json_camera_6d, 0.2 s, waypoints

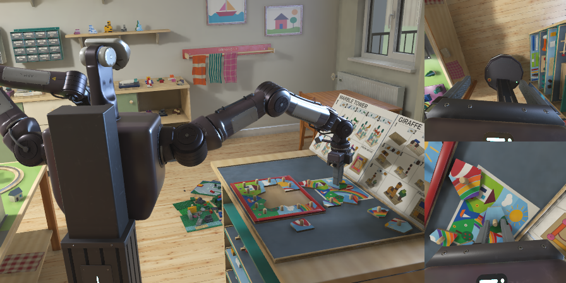R 475 145 1480, 4 95 32, 63 -27 72, 24. L -416 45 1375, 4 95 32, 100 -3 -6, 110. Base. Camera 667, -4 -95 -32
{"right": {"position": [0.475, 0.145, 1.480], "rotation": [-0.772, -0.172, 0.612, 0.634, -0.274, 0.724], "gripper": 0.024}, "left": {"position": [-0.416, 0.045, 1.375], "rotation": [0.049, -0.320, 0.946, 0.998, -0.026, -0.060], "gripper": 0.110}, "base": [0.000, 0.000, 0.000]}

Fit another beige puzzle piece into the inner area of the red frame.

{"right": {"position": [0.475, 0.149, 1.482], "rotation": [-0.772, -0.172, 0.612, 0.634, -0.275, 0.723], "gripper": 0.019}, "left": {"position": [-0.416, 0.045, 1.375], "rotation": [0.049, -0.319, 0.946, 0.998, -0.026, -0.060], "gripper": 0.110}, "base": [0.000, 0.000, 0.000]}
